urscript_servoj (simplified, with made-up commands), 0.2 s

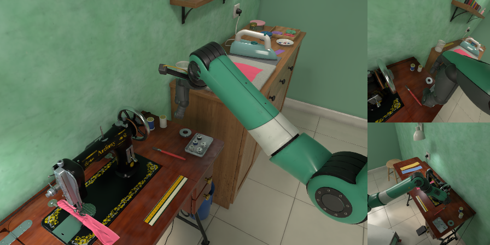R joints -28 28 87 -15 -78 44, 736 319 969, 7 23 -97, 97 -23 1, 35, tips 23 20 140, 23 96 142, 8 55 93. Camera 72 460 1437, 77 -19 -61, -24 -97 0
servoj([-0.4900, 0.4972, 1.5142, -0.2700, -1.3683, 0.7680])
rq_move(180)
set_thumb([0.023, 0.020, 0.140])
set_index([0.023, 0.096, 0.142])
set_middle([0.008, 0.055, 0.093])

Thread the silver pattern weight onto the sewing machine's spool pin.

servoj([-0.4214, 0.4963, 1.4229, -0.2368, -1.2529, 0.7868])
rq_move(179)
